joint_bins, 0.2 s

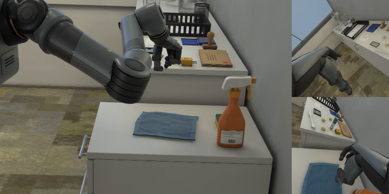R joints -33 61 32 132 46 -76 46, 410 -511 187, 0 1 -100, 86 -51 0, 13, tips 17 25 107, 26 67 109, 6 44 75, -13 40 66. L joints 119 31 -71 54 -96 90 -131, 600 -89 500, 0 0 -100, -100 0 0, 96, tips 17 13 122, 29 -106 123, 6 -107 125, -18 -107 121. Torso joints 453. Camera -1107 -694 654, 93 15 -35, 17 -99 3

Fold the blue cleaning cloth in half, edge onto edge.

102 102 155 135 151 144 72 36 128 128 128 128 128 128 128 128 128 128 128 128 128 128 128 128 128 128 128 255 128 128 128 128 128 128 128 128 128 128 128 128 128
